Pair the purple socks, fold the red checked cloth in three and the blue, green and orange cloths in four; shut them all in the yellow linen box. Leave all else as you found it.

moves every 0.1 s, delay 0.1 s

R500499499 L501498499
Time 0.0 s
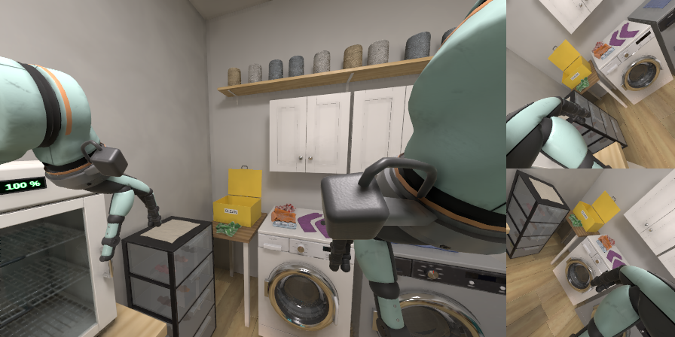C506 R528536288500600500506501600080t513490603i518589604m503590605e600510262 L455533314500600500493500400081t513510603i518411604m503411605e391526270 E504497

E510506
L500499498 E534521
L500499498 E567543
R501498498 E599563
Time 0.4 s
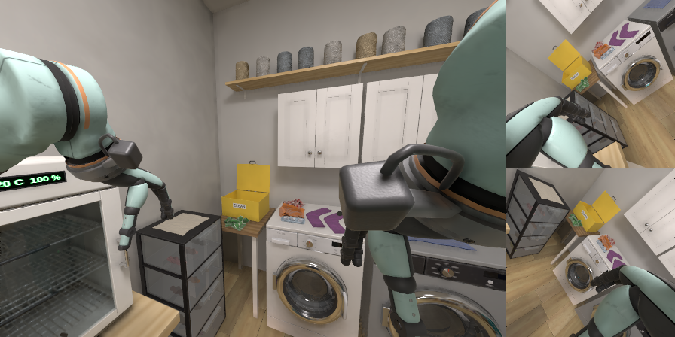C509 R533535286500600499514501599080t513490603i518589604m503590605e602509254 L462532318500600500485500401081t513510603i518411604m503411605e395524279 E508500

E622578
E630583
E623579
E601564
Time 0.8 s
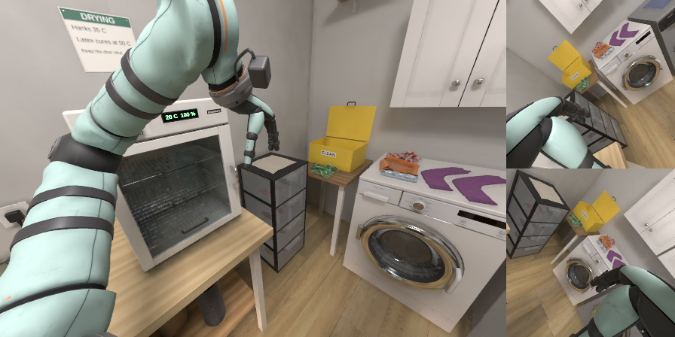C526 R559528263500600500561501579080t513490603i518589604m503590605e603502202 L512525326500600500439500421081t513510603i518411604m503411605e435517325 E538519

E566542
hold
hold
hold
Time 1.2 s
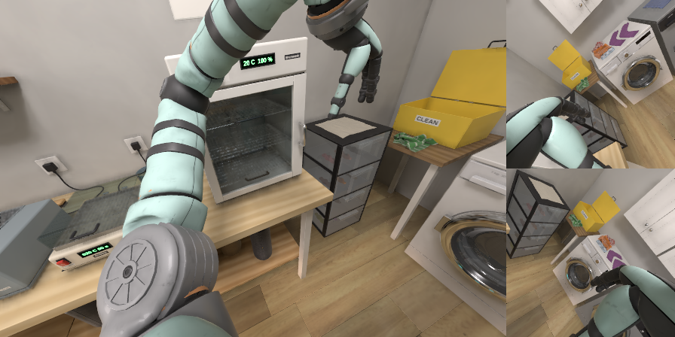C535 R567525247499600500581501559080t513490603i518589604m503590605e592499175 L541522320500600500419500442081t513510603i518411604m503411605e466514341 E554530

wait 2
R499499499
hold
E492500
E474499
E448498
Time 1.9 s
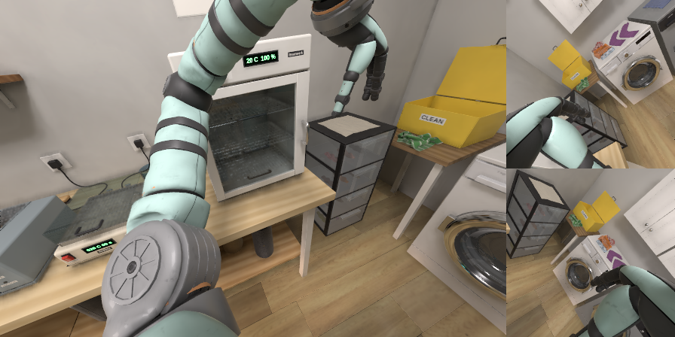C535 R567525247499600500581501559080t513490603i518589604m503590605e592499175 L541521320500600500419500442081t513510603i518411604m503411605e466514341 E555530

E420496
E393495
E370494
E351493
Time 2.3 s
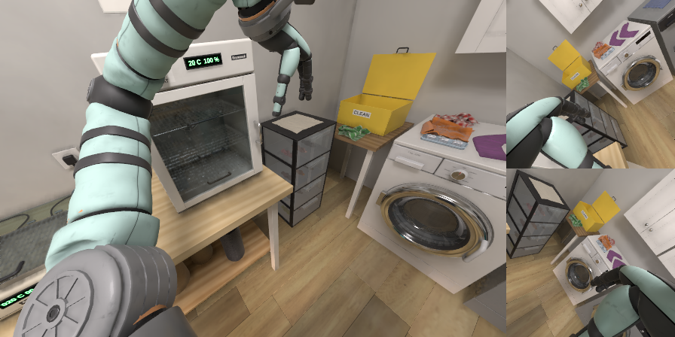C536 R559524265500600500560501580080t513490603i518589604m503590605e604498204 L512521328500600500439500420081t513510603i518411604m503411605e434514325 E537529

E339493
E333492
E333492
E340493
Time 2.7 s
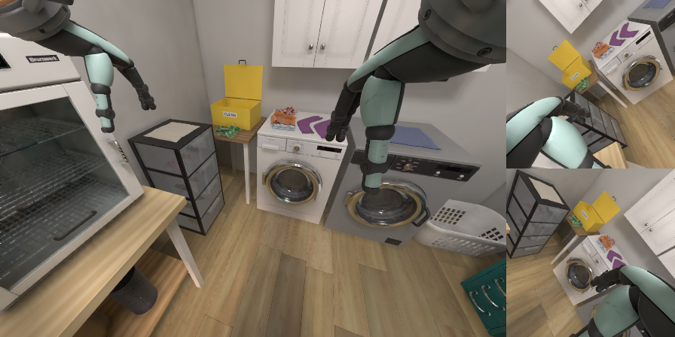C536 R523524292500600499497501600080t513490603i518589604m503590605e596498272 L447521311500600500502500400081t513510603i518411604m503411605e388513261 E498527

E353494
E373494
E397495
E426497
